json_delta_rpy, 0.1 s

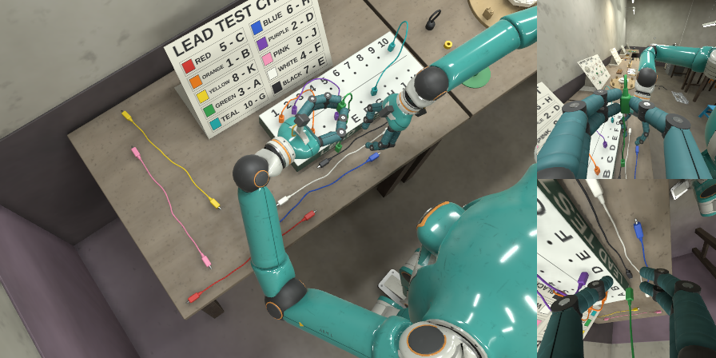R 411 -160 115, 24 36 -90, -83 56 0, 36, tips 0 -27 146, 12 26 147, -12 26 147. L 464 -46 371, -17 -97 -14, -98 17 0, 9, tips 0 12 144, 12 -14 146, -12 -14 147. Base. Camera 267 413 1351, 21 -24 -95, -77 -63 0

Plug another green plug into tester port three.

{"right": {"position": {"x": 5.3, "y": 6.6, "z": -1.4}, "rotation": {"roll": -0.2, "pitch": 0.7, "yaw": 1.2}, "grip": 0.27}, "left": {"grip": 0.00}}
